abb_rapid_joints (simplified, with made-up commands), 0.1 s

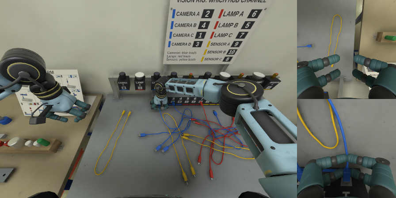R joints 90 14 -113 67 -82 68 139, 553 -73 29, 4 0 -100, -4 100 -1, 0, tips 19 -5 107, 19 6 107, -19 13 108, -19 -12 108. L joints 87 80 -66 131 -77 106 142, 344 288 236, -1 0 -100, 0 100 0, 25, tips 19 21 109, 19 -21 109, -19 -21 109, -19 21 109. Torso joints 734. Base. Head 0 47. Camera 132 1 574, 69 0 -73, 0 -100 0
T_ROB_R: MoveAbsJ [90.2,14.2,-112.6,66.8,-82.5,68.2,139.1], v10, fine, tool0;
T_ROB_R: g_MoveTo 0.0;
T_ROB_R: Set_thumb [18.6,-4.8,107.5];
T_ROB_R: Set_index [18.6,6.3,107.2];
T_ROB_R: Set_middle [-18.6,13.3,107.5];
T_ROB_R: Set_ring [-18.6,-12.1,107.6];
T_ROB_L: MoveAbsJ [86.7,79.7,-66.4,130.6,-76.7,105.8,142.4], v10, fine, tool0;
T_ROB_L: g_MoveTo 25.3;
T_ROB_L: Set_thumb [18.6,20.9,108.6];
T_ROB_L: Set_index [18.6,-20.6,108.8];
T_ROB_L: Set_middle [-18.6,-20.6,108.8];
T_ROB_L: Set_ring [-18.6,20.5,109.2];
Set_torso [733.7];
Set_base [0.0,0.0,0.0];
Set_head [0.0,46.7];

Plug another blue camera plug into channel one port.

T_ROB_R: MoveAbsJ [90.1,14.0,-112.5,66.4,-82.4,68.3,138.8], v20, fine, tool0;
T_ROB_R: g_MoveTo 0.1;
T_ROB_R: Set_thumb [18.6,5.1,99.1];
T_ROB_R: Set_index [18.6,-9.6,92.5];
T_ROB_R: Set_middle [-18.6,-4.6,93.1];
T_ROB_R: Set_ring [-18.6,4.8,93.2];
T_ROB_L: MoveAbsJ [86.6,79.7,-66.4,130.5,-76.7,105.8,142.4], v10, fine, tool0;
T_ROB_L: g_MoveTo 25.6;
T_ROB_L: Set_thumb [18.6,21.0,108.7];
T_ROB_L: Set_index [18.6,-20.6,108.6];
T_ROB_L: Set_middle [-18.6,-20.6,108.6];
T_ROB_L: Set_ring [-18.6,20.5,108.6];
Set_base [0.1,0.1,0.0];
